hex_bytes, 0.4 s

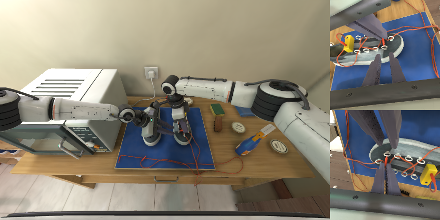R 104 509 317, 31 94 -17, 8 15 99, 4. L 33 519 315, 71 70 13, 2 16 -99, 22. Base. Head 0 49. Camera 609, 0 75 66, 100 0 0

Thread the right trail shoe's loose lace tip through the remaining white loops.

8847FF80A800800800FFF82F811864800800800E6E800800800800800
